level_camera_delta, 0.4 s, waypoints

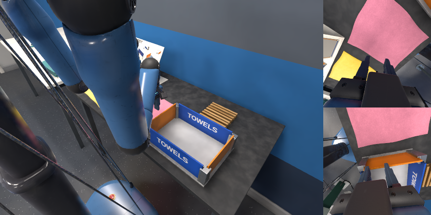R -48 549 647, 0 100 0, 69 0 73, 42. L -155 538 880, 0 100 0, -31 0 -95, 42. Base. Camera 1502, -1 64 77, 100 1 0

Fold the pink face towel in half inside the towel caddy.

R494504595500500500500 L477520506500549500500 B500500500
